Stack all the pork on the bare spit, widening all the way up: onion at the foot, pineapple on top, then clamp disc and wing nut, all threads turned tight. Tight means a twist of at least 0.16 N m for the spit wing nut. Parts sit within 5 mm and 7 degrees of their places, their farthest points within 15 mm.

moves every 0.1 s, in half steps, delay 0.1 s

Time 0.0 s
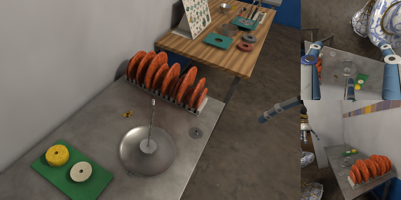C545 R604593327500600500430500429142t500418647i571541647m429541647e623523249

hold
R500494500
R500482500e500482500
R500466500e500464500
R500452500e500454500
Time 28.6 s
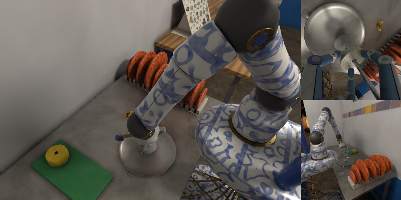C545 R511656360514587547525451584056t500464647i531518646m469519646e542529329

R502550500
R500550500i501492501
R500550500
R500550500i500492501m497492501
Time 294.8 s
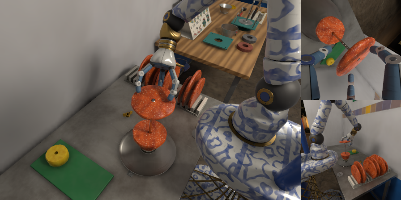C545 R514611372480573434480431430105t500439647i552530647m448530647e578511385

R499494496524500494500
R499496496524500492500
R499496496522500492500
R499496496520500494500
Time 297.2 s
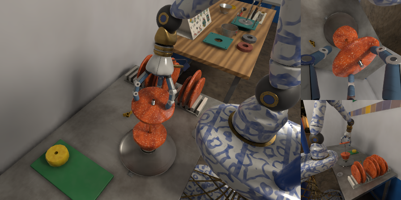C545 R514614370490594468473467410106t500439647i553531647m447531647e580506369

R502512502
R502524500
R500546500
R500570500i499498501
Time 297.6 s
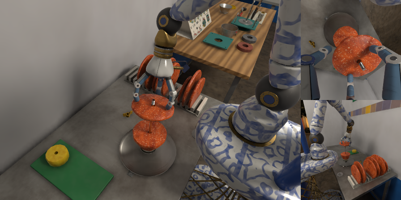C545 R514617371490594468473467410105t500439647i553528646m447529646e580506370

R498586500m501498501
R498592498i499499501
R500592498m501499501
R500592498i499499501
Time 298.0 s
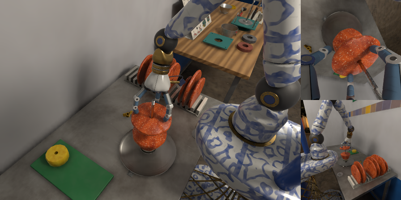C545 R514633370491594468473466410105t500439647i553529647m447529647e571511378

R500582498i498498501
R500570498m501498500
R500556498i498497500
R502542498
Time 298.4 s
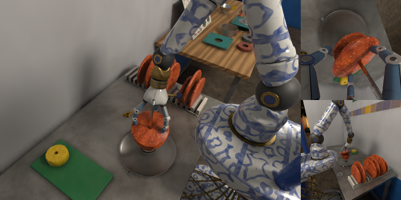C545 R514648370490594468474466410107t500439647i554531647m447530647e562519387

R500530500i498496500m502498500
R500520500i497497500
R500514500
Rm503497501
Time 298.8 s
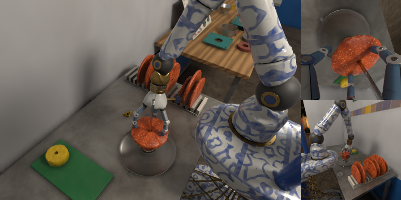C545 R514652370490594468474466410107t500439647i554531646m447531646e559522390

hold
Ri496495502
hold
R500506498
R502498500m504495502
R506484513t500506500i493495501m508495501
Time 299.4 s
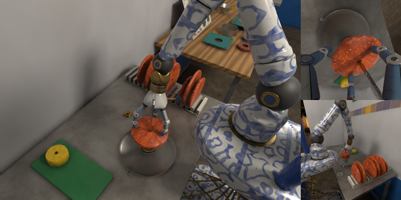C545 R514652370490594467473466410107t500439647i554531646m447531646e559522391

R508466530t500511500i490494500m511494500
R514452552502504498500i491496499m509495499
R521446571500506498500t500507500i491495500m510495500e543470488
R525450578499514494500t500504500i490494500m510494500
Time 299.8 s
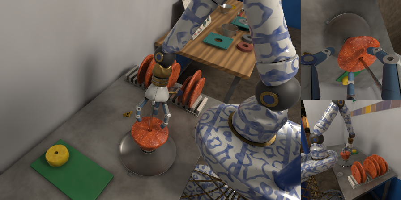C545 R515646376490595469472467410086t500448647i545525647m456525647e564518389

R526456574498526489500t500505500i490494500m510494500
R524464566497538485500t500508500i489494500m511494500
R522470555497546483500t500512500i489494500m511494500
R521474549498548481500t500512500i489494500m511494500
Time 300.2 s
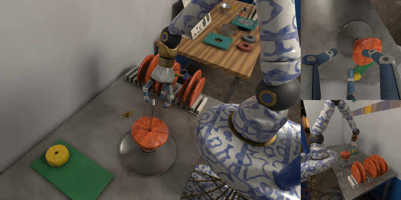C545 R521636391491595469455468417065t500455647i534519647m467519647e571514387

R522474545498550479500t500512500i489494500m511494500
R522474543498552479500t500512500i495497500m505497500
R522476543498552479500t500512500i495497500m505497500
R522478541498552481500t500505498i492495497m508495497
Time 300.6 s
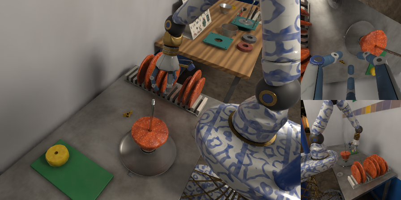C545 R526631401493595470424475440037t500470647i522512647m479512647e573512385

R521478541500552482500t500501500i498499500m501499500
R523478539500550482500t500502500i498499500m501499500
R524478542500552480500t500512496i488493494m511493494
R526478544500552480500t500502500i500501500m499500500
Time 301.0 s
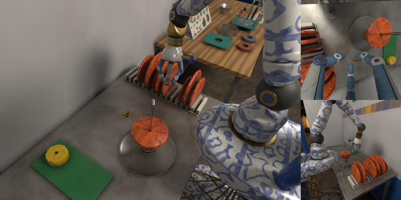C545 R530626409494596471405486473028t500475646i518510646m482510646e575511384

R526478542500552482500t500500501
R527478540500552482500i507504503
R526480536500552482500
R522484533502554482500m499501501
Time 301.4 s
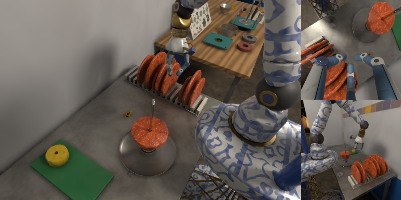C545 R536621418496596472401499511024t500479646i517510646m483509646e575511384

R521486529502554482500
R521488527502552480500
R522488525502552480500
R520490524502552482500
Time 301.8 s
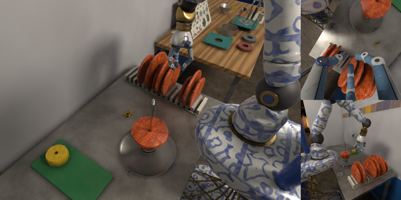C545 R541618424499596474413512548026t500479647i518510646m482510647e575511384

R518490522503552484500
R518492522503552482500
R518492520503552482500
R519492518503552482500
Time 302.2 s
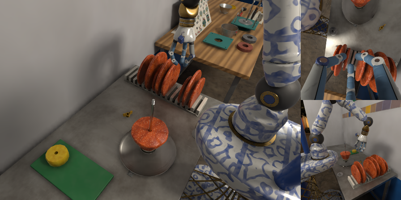C545 R545616429501597475439520577026t500479647i518510646m482510647e574511384

R519492518503550484500
R517494518505550485500
R517496516505550485500
R518498514505550483500
